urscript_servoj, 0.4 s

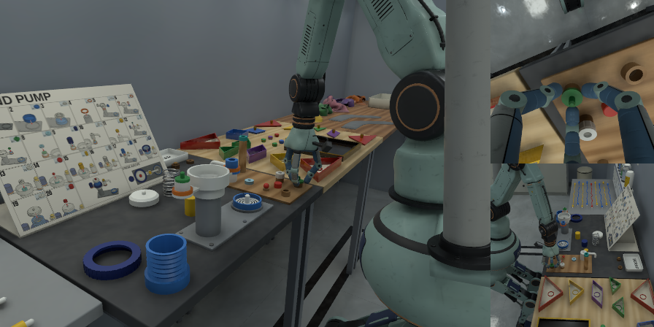R joints 28 21 133 15 17 -80, 279 -165 32, 0 0 -100, 79 62 0, 28, tips 0 -23 147, 19 11 147, -19 11 147. Torso joints 213. Base. Camera -79 701 376, 50 -81 -31, -84 -54 4
servoj([0.4829, 0.3642, 2.3265, 0.2611, 0.3041, -1.3910])
rq_move(204)
set_thumb([0.000, -0.023, 0.147])
set_index([0.019, 0.011, 0.147])
set_middle([-0.019, 0.011, 0.147])
set_torso([0.213])
set_base([0.000, 0.000, 0.0000])

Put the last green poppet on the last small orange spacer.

servoj([0.4836, 0.3553, 2.3272, 0.2547, 0.3122, -1.3851])
rq_move(239)
set_thumb([0.000, -0.018, 0.145])
set_index([0.013, 0.008, 0.145])
set_middle([-0.013, 0.008, 0.145])
set_base([0.000, 0.000, 0.0001])
